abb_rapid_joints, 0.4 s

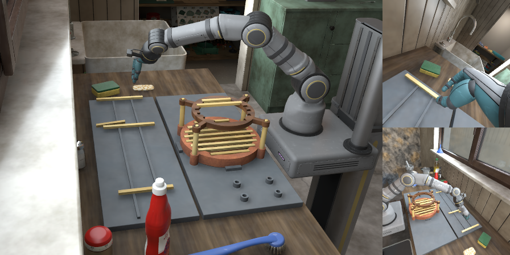R joints 7 43 -20 69 -25 46 90, 593 -277 128, 27 -1 -96, 0 -100 1, 7, tips 13 25 105, 13 53 106, 5 37 62. Torso joints 539. Base. Camera 793 1138 779, -25 -82 -51, -97 25 6
MoveAbsJ [7.4,42.9,-19.8,69.5,-24.8,45.6,90.0], vmax, fine, tool0;
g_MoveTo 6.8;
Set_thumb [12.6,25.4,104.7];
Set_index [13.2,53.1,105.6];
Set_middle [4.8,36.5,62.2];
Set_torso [538.9];
Set_base [0.0,0.0,0.0];

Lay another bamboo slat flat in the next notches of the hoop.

MoveAbsJ [15.2,60.1,-16.8,49.1,-20.6,46.5,86.0], vmax, fine, tool0;
g_MoveTo 6.5;
Set_thumb [12.8,25.8,104.3];
Set_index [13.1,52.5,105.4];
Set_middle [4.7,36.2,62.0];
Set_base [-0.1,0.0,0.0];
